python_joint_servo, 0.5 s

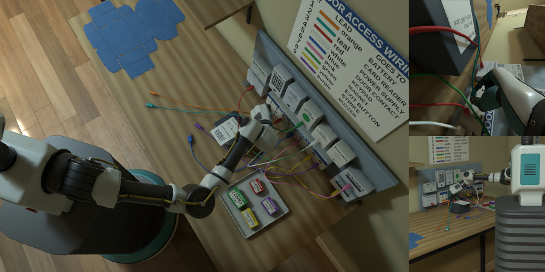R joints 12 59 73 87 -43 -95, 514 -614 76, 55 -41 -73, 61 79 2, 3, tips 16 34 124, 16 60 126, 6 45 63, -10 43 56, -22 42 51. Torso joints 387. Base. Camera -46 -584 1216, 33 15 -93, 31 -95 -5
arm.servo_j([0.208, 1.029, 1.271, 1.524, -0.754, -1.651])
arm.gripper.move(0.003)
arm.move_thumb(0.016, 0.034, 0.124)
arm.move_index(0.016, 0.060, 0.126)
arm.move_middle(0.006, 0.045, 0.063)
arm.move_ring(-0.010, 0.043, 0.056)
arm.move_little(-0.022, 0.042, 0.051)
torso.move(0.387)
base.move(0.000, 0.000, 0.000)

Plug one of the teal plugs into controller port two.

arm.servo_j([0.331, 0.973, 1.152, 1.489, -0.857, -1.709])
arm.gripper.move(0.000)
arm.move_thumb(0.019, 0.062, 0.112)
arm.move_index(0.021, 0.032, 0.112)
arm.move_ring(-0.011, 0.043, 0.056)
arm.move_little(-0.021, 0.042, 0.051)
